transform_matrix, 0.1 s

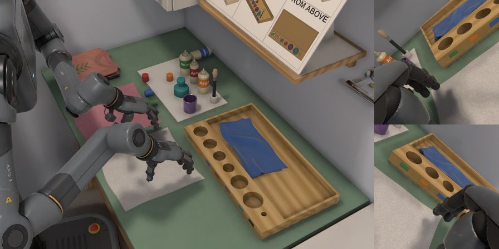R 410 -162 74, 0 0 -100, 97 23 0, 87, tips 17 -5 124, 28 97 126, 6 99 124, -17 99 121. L 367 24 70, 1 1 -100, -98 -22 -1, 87, tips 17 5 124, 28 -99 125, 6 -99 124, -17 -99 121. Camera 261 -930 991, 19 70 -69, 96 -27 -1
right matrix: -0.230 0.973 -0.004 0.410 0.973 0.230 0.004 -0.162 0.005 -0.003 -1.000 0.074; gripper: 0.087; thumb: 0.017 -0.005 0.124; index: 0.028 0.097 0.126; middle: 0.006 0.099 0.124; ring: -0.017 0.099 0.121
left matrix: 0.222 -0.975 0.005 0.367 -0.975 -0.222 0.008 0.024 -0.007 -0.007 -1.000 0.070; gripper: 0.087; thumb: 0.017 0.005 0.124; index: 0.028 -0.099 0.125; middle: 0.006 -0.099 0.124; ring: -0.017 -0.099 0.121

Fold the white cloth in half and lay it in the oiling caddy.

right matrix: -0.230 0.973 -0.006 0.398 0.973 0.230 0.004 -0.165 0.005 -0.005 -1.000 0.057; index: 0.029 0.102 0.124; ring: -0.018 0.099 0.121
left matrix: 0.221 -0.975 0.004 0.357 -0.975 -0.221 0.008 0.021 -0.007 -0.006 -1.000 0.053; gripper: 0.088; index: 0.029 -0.099 0.125; ring: -0.018 -0.099 0.121
